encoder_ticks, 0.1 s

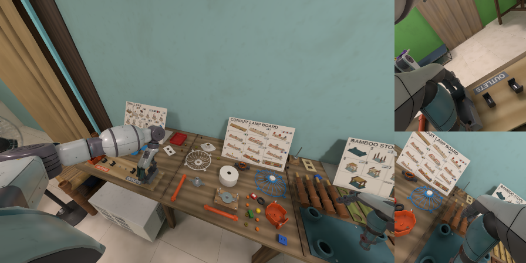R joints 78 93 -87 131 47 -49 55, 489 -429 1020, 0 -1 -100, 100 0 0, 119, tips 21 -14 152, 30 130 154, 6 130 154. L joints 58 62 -67 92 89 -109 -150, 491 468 878, 1 0 -100, 100 2 1, 92, tips 21 -2 153, 34 -114 154, 9 -114 154. Torso joints 556. Base. Camera 127 29 1551, 76 27 -60, 34 -94 0
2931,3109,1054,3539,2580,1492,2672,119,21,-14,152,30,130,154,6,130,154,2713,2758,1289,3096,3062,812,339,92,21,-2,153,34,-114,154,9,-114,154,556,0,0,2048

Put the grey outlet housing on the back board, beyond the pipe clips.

2931,3109,1054,3539,2580,1493,2672,119,21,-14,152,30,130,154,6,130,155,2714,2756,1289,3088,3059,811,333,77,22,-33,152,33,-97,155,9,-100,153,556,0,0,2048
